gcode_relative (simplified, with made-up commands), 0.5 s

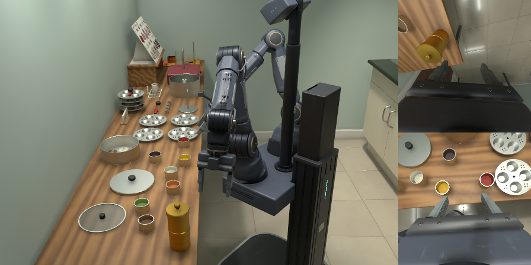R 390 82 146, 43 37 -82, 65 -76 0, 80. L -84 526 227, -11 27 -96, -92 -39 0, 80. Base. Camera -790 1336 949, 62 -66 -43, -74 -67 -3

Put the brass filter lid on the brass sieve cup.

T1 G91 G1 X-0.3 Y-0.1 Z0.2
T2 G91 G1 X-13.0 Y-8.2 Z3.1 A-0.3 B0.0 C3.0 S79.6
